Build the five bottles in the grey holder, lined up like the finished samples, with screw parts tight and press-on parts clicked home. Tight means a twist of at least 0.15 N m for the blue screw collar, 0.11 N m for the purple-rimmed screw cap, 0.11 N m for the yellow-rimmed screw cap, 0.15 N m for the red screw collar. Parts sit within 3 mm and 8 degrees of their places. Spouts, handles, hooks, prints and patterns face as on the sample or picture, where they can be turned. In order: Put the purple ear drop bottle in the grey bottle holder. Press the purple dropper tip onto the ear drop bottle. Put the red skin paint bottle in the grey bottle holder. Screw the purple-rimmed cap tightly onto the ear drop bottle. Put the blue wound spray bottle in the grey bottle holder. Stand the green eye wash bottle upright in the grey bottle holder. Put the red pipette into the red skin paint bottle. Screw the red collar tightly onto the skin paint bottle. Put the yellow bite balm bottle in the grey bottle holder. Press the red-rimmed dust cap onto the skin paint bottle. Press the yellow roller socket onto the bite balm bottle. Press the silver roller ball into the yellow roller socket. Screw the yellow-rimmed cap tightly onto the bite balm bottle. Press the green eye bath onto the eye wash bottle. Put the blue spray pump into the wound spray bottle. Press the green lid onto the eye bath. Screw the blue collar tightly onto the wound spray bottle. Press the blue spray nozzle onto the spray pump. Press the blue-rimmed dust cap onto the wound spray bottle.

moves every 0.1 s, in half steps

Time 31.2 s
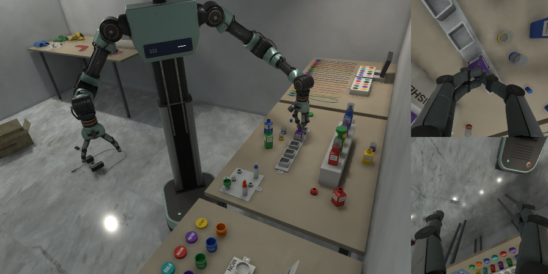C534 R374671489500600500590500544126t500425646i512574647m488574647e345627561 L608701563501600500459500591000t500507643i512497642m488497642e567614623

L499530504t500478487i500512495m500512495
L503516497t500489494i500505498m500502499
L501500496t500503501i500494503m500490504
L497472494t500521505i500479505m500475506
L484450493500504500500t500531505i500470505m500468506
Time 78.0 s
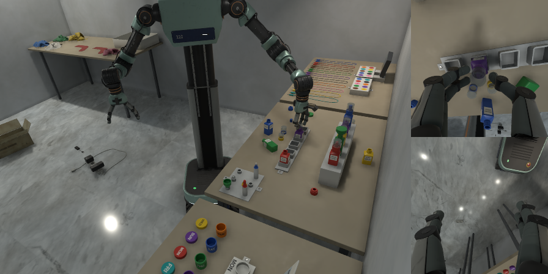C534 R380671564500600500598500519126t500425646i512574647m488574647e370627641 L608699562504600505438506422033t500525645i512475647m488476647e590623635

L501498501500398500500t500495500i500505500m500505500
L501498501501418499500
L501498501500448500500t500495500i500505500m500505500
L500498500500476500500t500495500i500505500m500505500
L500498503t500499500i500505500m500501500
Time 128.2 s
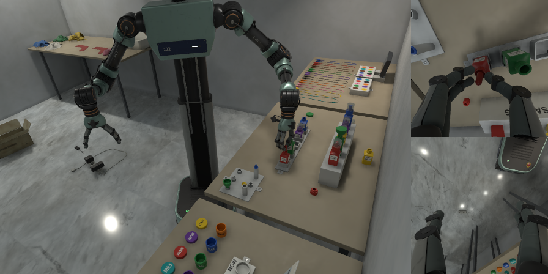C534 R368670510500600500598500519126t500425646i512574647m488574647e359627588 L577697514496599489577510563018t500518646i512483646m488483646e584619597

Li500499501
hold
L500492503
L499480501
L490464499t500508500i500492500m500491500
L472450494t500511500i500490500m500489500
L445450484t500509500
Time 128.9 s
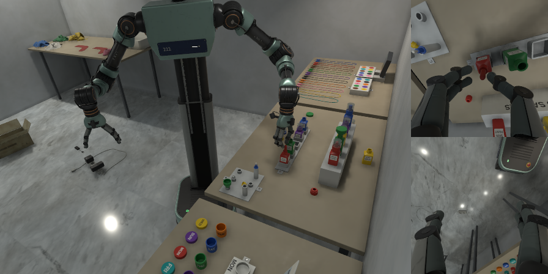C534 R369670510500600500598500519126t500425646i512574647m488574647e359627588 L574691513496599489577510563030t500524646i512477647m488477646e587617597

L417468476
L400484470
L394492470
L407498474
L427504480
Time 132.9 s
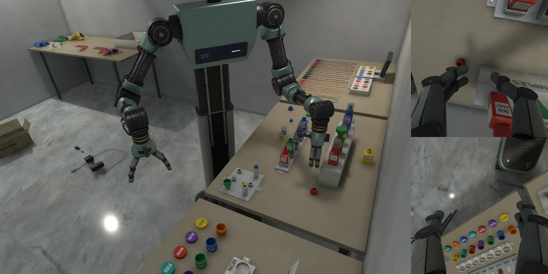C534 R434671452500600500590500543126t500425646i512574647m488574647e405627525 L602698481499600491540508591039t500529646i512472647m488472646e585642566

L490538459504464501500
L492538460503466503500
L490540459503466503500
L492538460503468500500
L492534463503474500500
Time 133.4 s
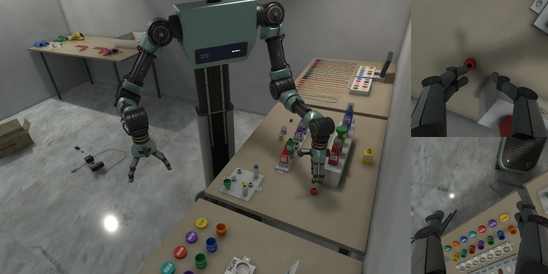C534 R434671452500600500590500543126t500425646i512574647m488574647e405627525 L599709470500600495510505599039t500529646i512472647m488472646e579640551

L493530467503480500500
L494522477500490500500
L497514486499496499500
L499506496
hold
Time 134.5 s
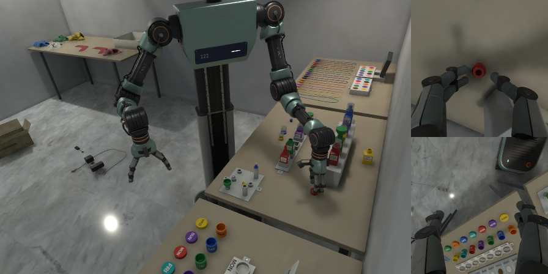C534 R434671452500600500590500543126t500425646i512574647m488574647e404627525 L598715465499600496502504600039t500529646i512472647m488472646e578638542

L501532501t500495500i500505500m500504500
L500526503t500488500i500512500m500512500
L500516503
L500508503t500496499i500503499m500502500
Lt500491496i500507497m500506498
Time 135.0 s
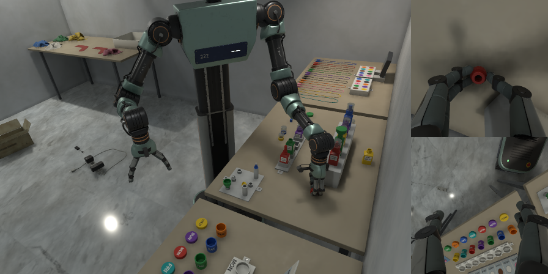C534 R434671452500600500590500543126t500425646i512574647m488574647e404627525 L598721465499600496502504600023t500520646i512480647m488480647e579637540

L500500503t500483493i500513495m500512496
Lt500479491i500517494m500516494
hold
Lm500516494
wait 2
L500488503
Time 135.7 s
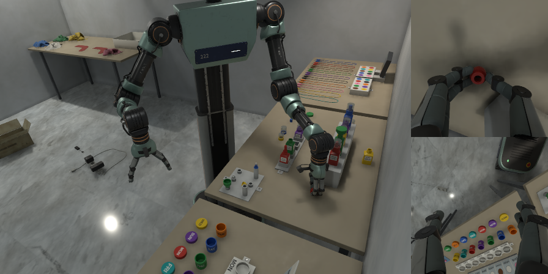C534 R434671452500600500590500543126t500425646i512574647m488574647e404627525 L598721465499600496502504600019t500518645i512482646m488481646e578637540

L500472503500498500500
L497450508500488500500
L490432516500478500500
L477426528500470500500
L466434540500466500500
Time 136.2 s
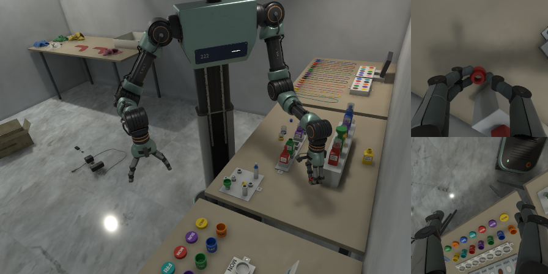C534 R434671452500600500590500543126t500425646i512574647m488574647e404627525 L596708468500600496488504599019t500518645i512482646m488481646e576640547

L459448547501464501500
L456460552501464501500
L456468555501466501500
L462470558501464499500
L467470561500464500500
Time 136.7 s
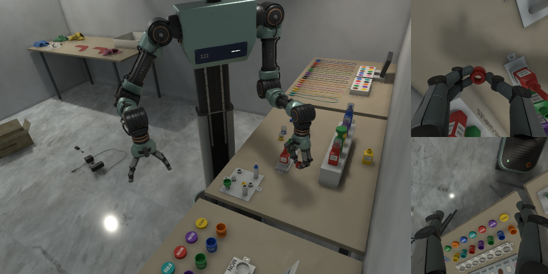C534 R434671452500600500590500543126t500425646i512574647m488574647e405627525 L584696483502600496453504588019t500518645i512482646m488481646e566643561

L470472564500464500500
L476472569501464501500
L483470571501466501500
L490470578500468500500
L493472578500470500500
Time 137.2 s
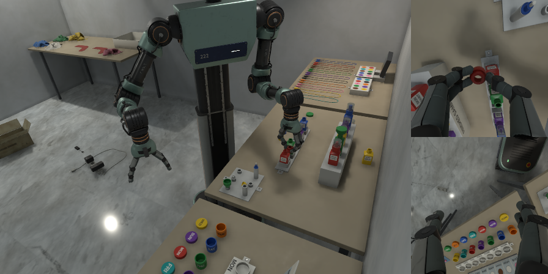C534 R434671452500600500590500543126t500425646i512574647m488574647e405627525 L579688502503600496428504569019t500518645i512482646m488481646e557643578

L494480571500478500500
L496490561500484500500
R501498501 L498502541
L500508520
L501506507
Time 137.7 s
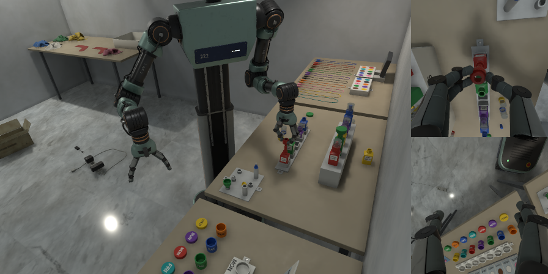C534 R434671452500600500590500543126t500425646i512574647m488574647e405627525 L577688513503600496422505562019t500518645i512482646m488481646e555641590

hold
hold
hold
L500504503501500499500
L500510503
L500520503503500497500
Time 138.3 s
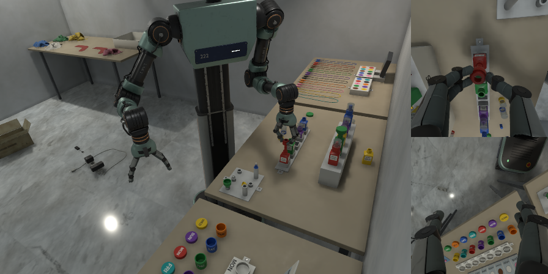C534 R434671452500600500590500543126t500425646i512574647m488574647e405627525 L577689513503600497422504562019t500518645i512482646m488481646e554641590

L501528504
L500534503
L503538503
L501532501
L500524503
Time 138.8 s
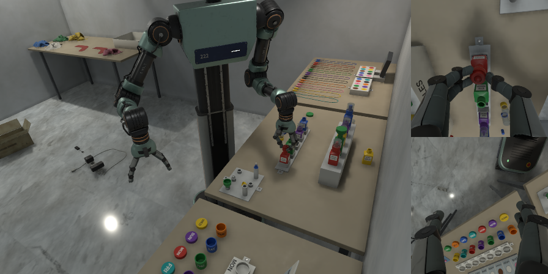C534 R434671452500600500590500543126t500425646i512574647m488574647e405627525 L578697513505600499422504562019t500518645i512482646m488481646e554641591

L500516503
L500512503
L501506501
hold
hold
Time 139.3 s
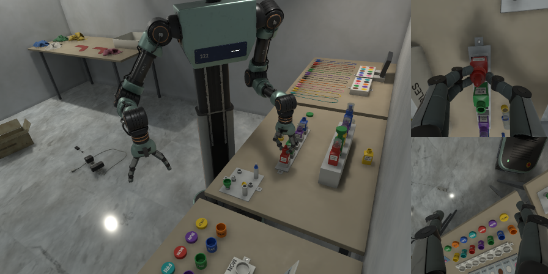C534 R434671452500600500590500543126t500425646i512574647m488574647e405627525 L577700513505600498422505562019t500518645i512482646m488481646e554641591

hold
L503504503501526501500
L501504504501556501500
L503504503500580500500
L504504504500596500500
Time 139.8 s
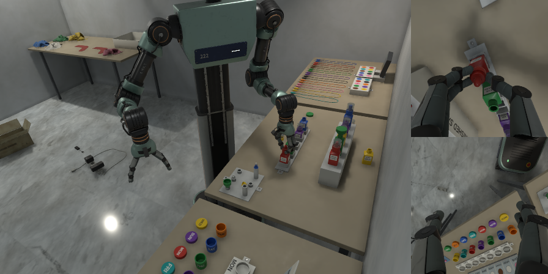C534 R434671452500600500590500543126t500425646i512574647m488574647e405627525 L578700513503600497456504590019t500518645i512482646m488481646e556641592

L504504504500606500500
L503504503500608500500
L504504501500606500500
L504504501500608500500
L504504501500606500500
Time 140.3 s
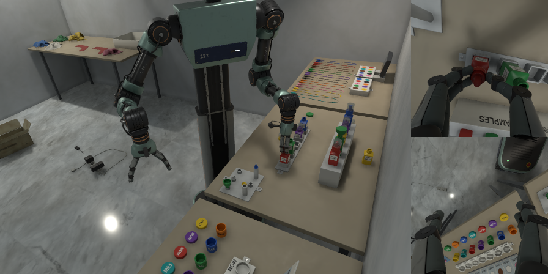C534 R434671452500600500590500543126t500425646i512574647m488574647e405627525 L578700513500600495540504591019t500518645i512482646m488481646e560641593

L503504500500608500500
L503504500500608500500
L503504500500608500500
L503504500500606500500
L501504499500608500500
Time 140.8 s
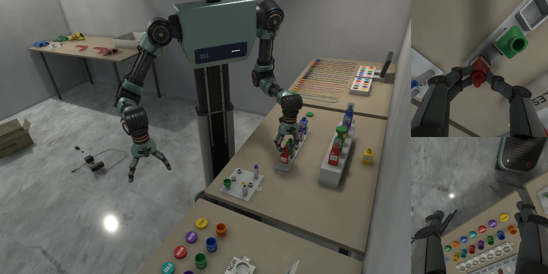C534 R434671452500600500590500543126t500425646i512574647m488574647e405627525 L579701513496600498600504508019t500518645i512482646m488481646e563641592

L500504497500610500500
L499504499500608500500
L499504499500608500500
L499504499500606500500
L499504501500590500500
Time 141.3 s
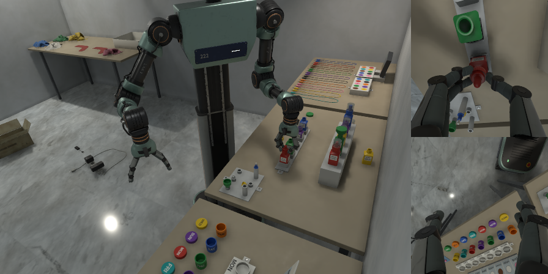C534 R434671452500600500590500543126t500425646i512574647m488574647e405627525 L578701512496600502570504429019t500518645i512482646m488481646e563642588

L499504501500572500500t500486494i500512496m500512495
L499504501500542500500t500495499i500504499m500504499
Lt500501500i500499500m500499500
Lt500502500i500498500m500498500
Lt500503500i500497500m500497500
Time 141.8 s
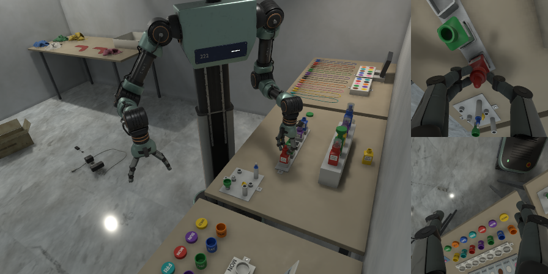C534 R434671452500600500590500543126t500425646i512574647m488574647e405627525 L578701512497600503543504410024t500521645i512479646m488479646e562642587

Lt500503500i500497500m500496500
Lt500503500i500497500
Lt500503500m500498500
Li500498500
L501496501t500502500
L501494501500496500500
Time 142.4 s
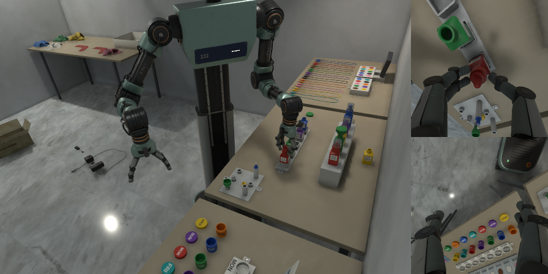C534 R434671452500600500590500543126t500425646i512574647m488574647e405627525 L578701512497600503543504410031t500524645i512476646m488476646e562642587

L503496503500472500500m500499500
L503498503500444500500
L501500504500418500500
L501498504500398500500
L503498506500392500500
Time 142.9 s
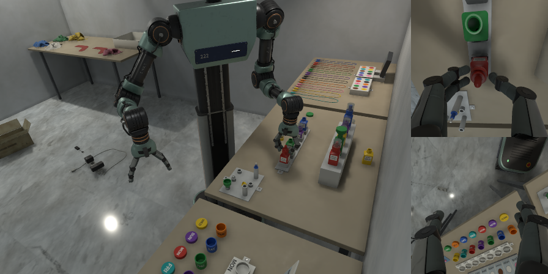C534 R434671452500600500590500543126t500425646i512574647m488574647e405627525 L578701512496600501585504447033t500525645i512475646m488475646e563642589

L503498506500388500500
L501500504500388500500
L500500503500386500500
L499500504500388500500
L499498504500388500500
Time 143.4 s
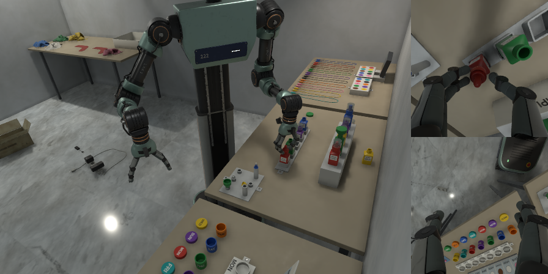C534 R434671452500600500590500543126t500425646i512574647m488574647e405627525 L579701513497600497593504537033t500525645i512475646m488475646e562641592

L499498504499390499500
L499498504500388500500
L499500504500386500500
L499500501500388500500
L499500501500390500500
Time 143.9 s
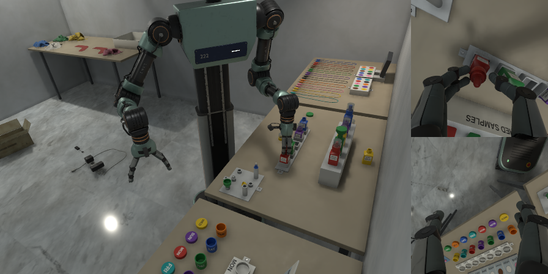C534 R434671452500600500590500543126t500425646i512574647m488574647e405627525 L578701513501600496507504600033t500525645i512475646m488475646e558641593

L499498501500386500500
L499498501500388500500
L497498500500388500500
L499498501500388500500
L499500501500390500500
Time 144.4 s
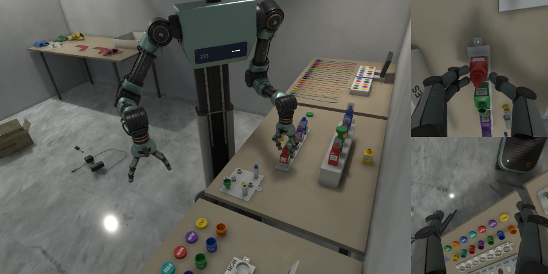C534 R434671452500600500590500543126t500425646i512574647m488574647e405627525 L577701513504600499418504556033t500525645i512475646m488475646e555641590

L500500500500388500500
L501498499500390500500
L501498499500386500500
L501500499500390500500
L503500500500388500500
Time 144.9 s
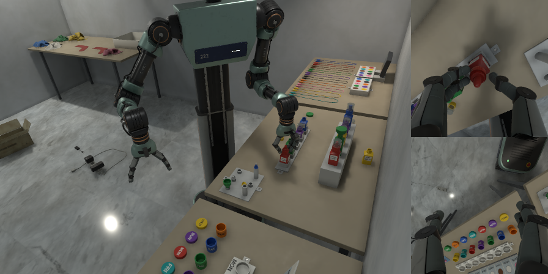C534 R434671452500600500590500543126t500425646i512574647m488574647e405627525 L577701512503600503409504459033t500525645i512475646m488475646e556642587

L503498500500388500500
L503498500500390500500
L503498500500392500500t500497500i500504500m500503500
L503500503500406500500t500491500m500510500
L503500503500428500500t500496500i500504500
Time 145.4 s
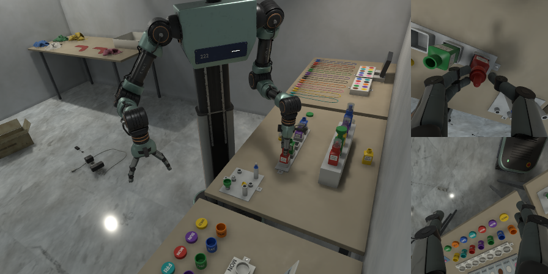C534 R434671452500600500590500543126t500425646i512574647m488574647e405627525 L578701512499600504484504401027t500522645i512478646m488478646e559642587

L503500503500460500500t500496500i500504500m500504500
L501498501500484500500t500501500i500504500m500498500
Li500501500m500498500
Lt500492498i500505499m500507498
Lt500485495i500509497m500513497
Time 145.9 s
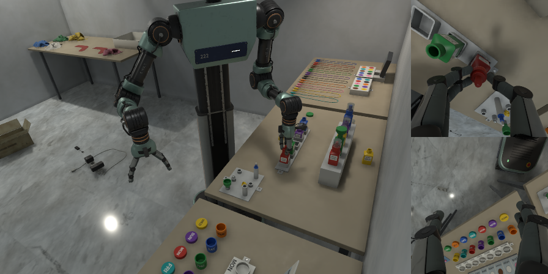C534 R434671452500600500590500543126t500425646i512574647m488574647e405627525 L578701512498600504502504400022t500520645i512480647m488481646e560642587

Lt500490497i500506498m500509498
L500500503500506500500t500488496i500509497m500510497
L500500503500528500500t500486494i500511496m500512496
L500500503500554500500
L499498501500582500500t500485494i500512496m500513495
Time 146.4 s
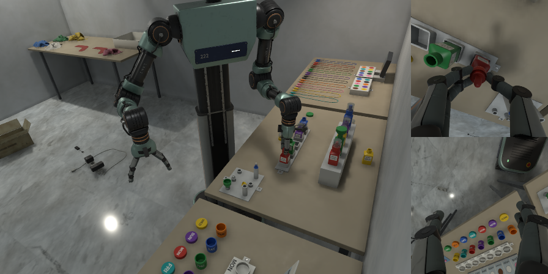C534 R434671452500600500590500543126t500425646i512574647m488574647e405627525 L578701512499600505475504403020t500519645i512481646m488482647e559642587

L497498503500602500500t500485494i500513496m500514495
L499500504500610500500
L499500504500614500500t500484493
L499498504499614501500i500513495m500514495
L501498504499610501500t500482492i500515494m500516494
